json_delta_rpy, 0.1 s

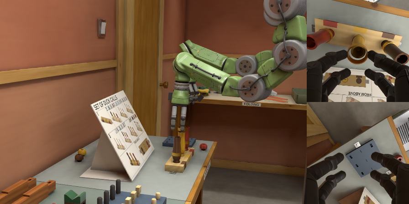R 490 -306 1019, 0 0 -100, -87 50 0, 46, tips 18 -31 147, 18 31 147, -18 31 146, -18 -31 147. L 453 50 968, 5 1 -100, -17 99 0, 32, tips 19 23 147, 18 -25 147, -18 -20 146, -18 21 146. Base. Camera 156 1535 1301, 26 -95 -15, -96 -26 3

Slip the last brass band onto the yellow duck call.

{"left": {"position": {"x": 0.6, "y": 0.8, "z": -2.0}, "grip": 0.14}}
